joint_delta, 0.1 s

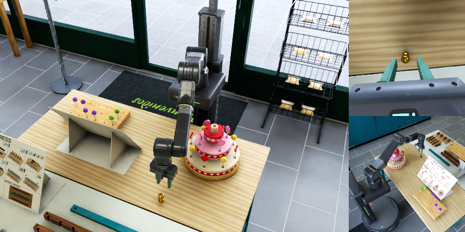R joints -17 75 30 0 76 18, 785 159 109, 0 0 -100, 1 100 0, 44. Torso joints 531. Base. Camera 1646 633 1346, -68 -33 -65, -43 90 -1

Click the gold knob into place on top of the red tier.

R510548429503520484500 B500500500
